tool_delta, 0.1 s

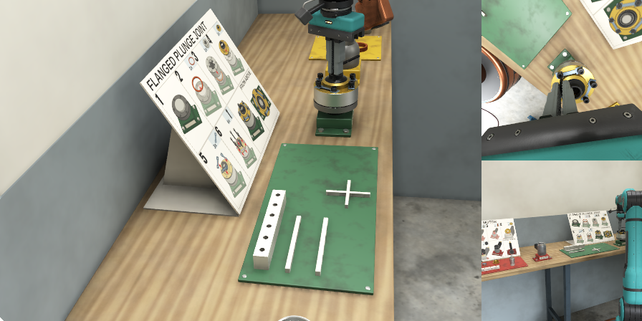R 168 471 1146, 0 100 0, -71 0 70, 5. Camera 1427, -4 51 86, 100 8 0

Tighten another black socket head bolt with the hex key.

R477513490500499540495
